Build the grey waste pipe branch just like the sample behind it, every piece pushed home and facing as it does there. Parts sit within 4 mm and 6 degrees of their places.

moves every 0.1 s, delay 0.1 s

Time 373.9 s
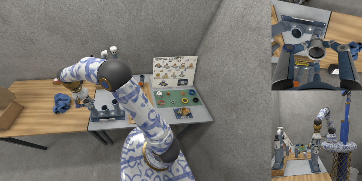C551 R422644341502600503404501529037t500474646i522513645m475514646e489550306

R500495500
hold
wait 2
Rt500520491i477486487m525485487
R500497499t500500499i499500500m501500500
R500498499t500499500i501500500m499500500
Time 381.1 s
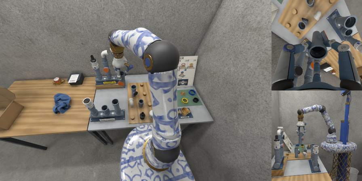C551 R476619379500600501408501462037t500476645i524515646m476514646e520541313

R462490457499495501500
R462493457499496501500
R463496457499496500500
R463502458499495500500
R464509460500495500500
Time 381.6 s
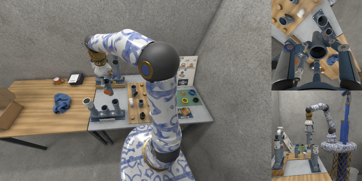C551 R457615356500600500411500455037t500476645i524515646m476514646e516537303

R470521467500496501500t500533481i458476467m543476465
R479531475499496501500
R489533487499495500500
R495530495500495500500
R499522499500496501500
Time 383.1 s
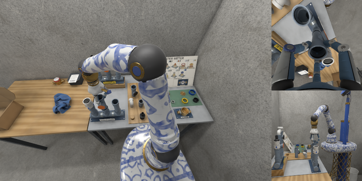C551 R446638344497600498418497442037t500476645i524515646m476514646e510540306

R500519500
R500518500
R500517499
R501514500
R501512500
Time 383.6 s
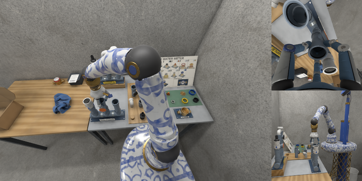C551 R445646344497600498419497442037t500476645i524515646m476514646e508542309

R500515500t500533480i459476468m542475467
R500516500
hold
hold
hold
R500508499
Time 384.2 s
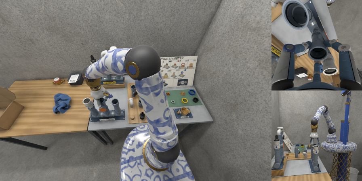C551 R445646344496600499419497442037t500477644i524515645m476515646e507542310

R500501499
R500498500
R500496500
R500496500
hold
hold
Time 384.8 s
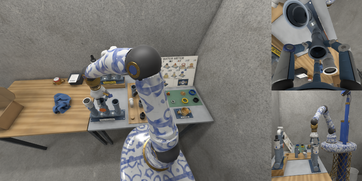C551 R446645343497600498419497442037t500476645i524515645m476514646e508542309

R501497499t500518492i476486488m525486487
R501498499t500501500i499500500m501500500
Rt500499500i501500500m499500500
Rt500499500i501500500m499500500
R500494500t500499499i501500499m500500499
R501487500500501499500t500498499i502501499m499501499
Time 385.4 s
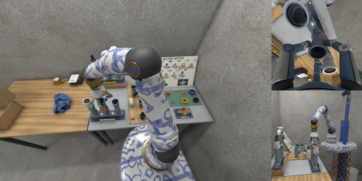C551 R446645343497600498419497442043t500473646i526516646m473516647e508542309

R503478501501503499500t500490500i508504500m493504499
R508472502501506499500t500482500i514508500m487507499
R522474506500510499500t500484501m488507499
R535482512500512499500t500492501i506503500m494503500
R545495516500513499500i500500501
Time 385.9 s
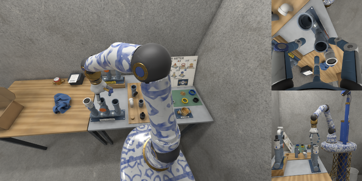C551 R452633346499600500413499451074t500456646i540523646m461523646e512538304

R550506516500514499500m501499501
R551514516500514499500
R549518516500513499500
R548522516500513499500
R547524516500514500500
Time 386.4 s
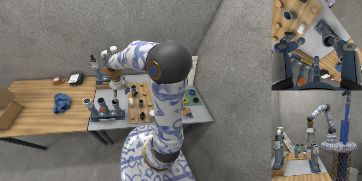C551 R477639354499600500404499474073t500455647i539522647m461522647e521535299

R546526515500514500500
R544529514500513499500
R542532513500513499500
R540533513501514499500
R536534511501514500500
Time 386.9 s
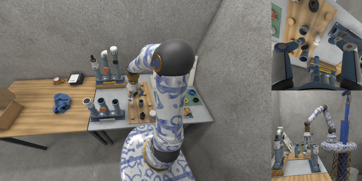C551 R500654362499600499400499498073t500455647i539522647m461522647e525537306

R531534510500513500500e501511523
R523531507500513499500e498512522
R514527505501513499500
R508520502501511499500
R503513501500508500500
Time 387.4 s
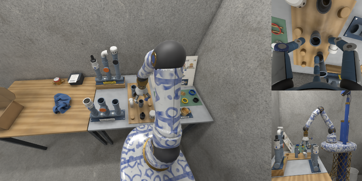C551 R513671366500600500403500523073t500455647i539522647m461522647e527543317

R500506500500505500500
hold
hold
R500499500
R500501500t500503500i497498500m503499500
R501508500t500508500i492496500m507496500
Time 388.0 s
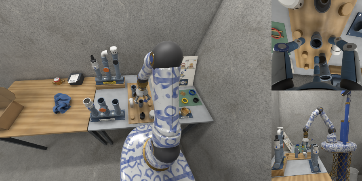C551 R513673366500600500404500529073t500455647i539522647m461522647e526545320

R501516500t500512500i489494500m511494500
R501520500t500512500i489494500m511494500
R500520500t500512500i489493500m511494500
R500515499501500500500t500512500i489493500m511494500
R500509500t500509500
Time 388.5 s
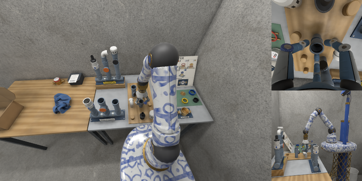C551 R514681366500600500404500528044t500470647i526515647m473516647e525549325

R500504500t500509496i487493494m513492494
Rt500521488i472484481m528483482
Rt500533479i460477466m540477467
Rt500534478i460477464m540477465
Ri460478466
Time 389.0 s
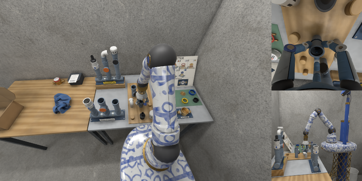C551 R514683366500600501404500528030t500477645i520511646m479512646e524550326

R500499500t500533479m539475466
R500493500
R500486500t500532480
R500477499
R499469499
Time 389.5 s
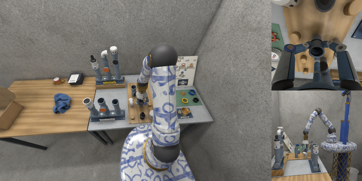C551 R514680366500600501404499528030t500478645i520511646m480513646e525548324

R495461498
R491455497
R484452495499501500500
R478452493
R472454492
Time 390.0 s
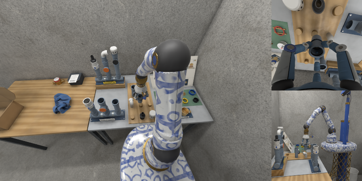C551 R510660365500600501404500529030t500478645i520511646m480513646e526539310

R467456490500501500500
R464460488
R461464487
R458467487
R456470486499501500500
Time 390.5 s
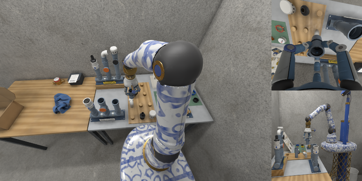C551 R490635358500600501405500530030t500478645i520511646m480513646e523533294

R454473485i459479466m539474466
R453476485
R452479485500501501500
R451483484
R452487484
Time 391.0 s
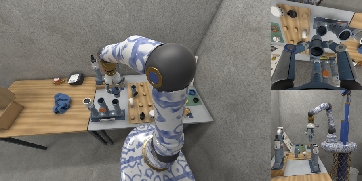C551 R466622350500600501405500532030t500478645i519511646m480513646e518534294

R456492486
R463498488
R471503491500501501500
R482506494
R492507497
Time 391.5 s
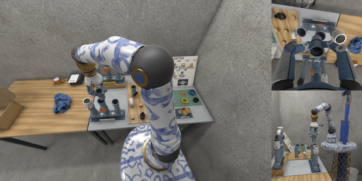C551 R447620344500600501405500533030t500478645i519511646m480513646e511537298

R498505499
hold
R500500500
Ri460478466m539474465
R500500500
R500502499
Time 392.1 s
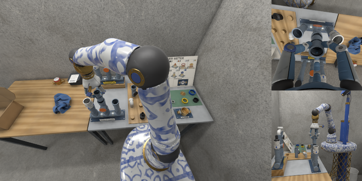C551 R445622343500600501406499533030t500478645i519511646m480512646e510537298

R500504499501500500500
R500508499
R500513499
R500517500
R500519500
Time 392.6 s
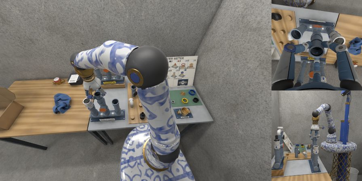C551 R445627343500600502406499533030t500478645i519511646m479512646e509537299

R500519500
R500517500
R501514500
R501512500
R500515500i461477466m540476466
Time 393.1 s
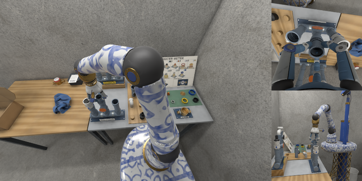C551 R444634343499600502406499533029t500478645i519511645m479512645e507539301

R500516500
R500515500
hold
hold
R500507500
R500501501
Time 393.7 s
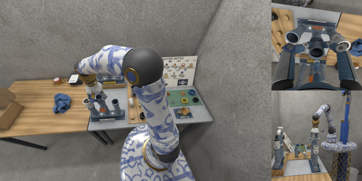C551 R444634343499600503406498533029t500478644i518511644m479513645e507539301

R500498501
R500496500
hold
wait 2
Rt500518492i477487487m523486487
R500498500t500501500i499500500m501500500
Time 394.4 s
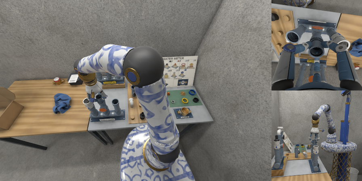C551 R445633343500600502406499533030t500477645i519511645m479512645e508539301

R501499500t500499500i501500500m499500500
R501499500t500499499i501500499m499500499
R500494500t500499499i500500499m499500499
R501487500t500498499i501501499m499501499
R505479499499500500500t500490500i509506500m493504500
